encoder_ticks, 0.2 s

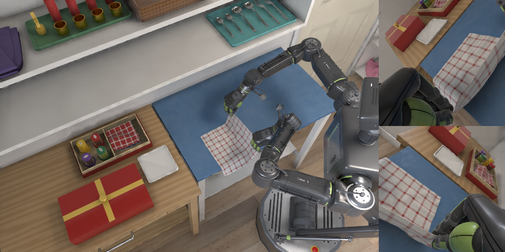R joints 99 60 -109 101 95 -38 -3, 523 -229 903, 5 5 -100, 74 66 7, 0, tips 13 40 126, 21 52 126, 4 50 126, -12 47 122, -28 49 110. L joints 91 -3 -98 109 58 -109 129, 380 -73 901, 6 2 -100, -94 -34 -6, 0, tips 15 -37 126, 23 -49 125, 4 -48 126, -12 -47 122, -28 -49 109. Torso joints 369. Base. Camera 488 698 2206, 15 -52 -84, -97 -22 -4
3179,2736,811,3202,3124,1615,2015,0,13,40,126,21,52,126,4,50,126,-12,47,122,-28,49,110,3084,2010,936,3287,2703,808,3517,0,15,-37,126,23,-49,125,4,-48,126,-12,-47,122,-28,-49,109,369,0,0,2048

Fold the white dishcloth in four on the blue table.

3175,2699,817,3173,3133,1608,2009,0,16,58,121,20,41,122,4,44,124,-12,47,122,-28,49,110,3103,2043,924,3288,2716,837,3508,0,16,-54,120,21,-40,122,5,-44,123,-12,-47,122,-27,-49,110,373,0,0,2048
